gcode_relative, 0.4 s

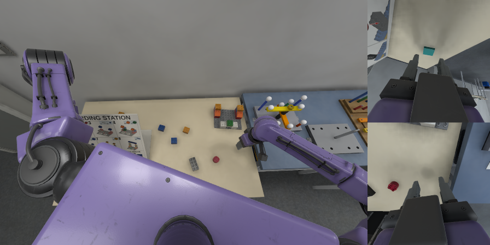R 400 -191 82, 0 0 -100, 56 -83 0, 50. L -29 461 52, -35 33 -88, -69 -72 0, 50. Base. Head 20 64. Camera 108 21 758, 41 15 -90, 34 -94 0

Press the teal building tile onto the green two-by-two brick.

T2 G91 G1 X-4.2 Y4.9 Z-9.2
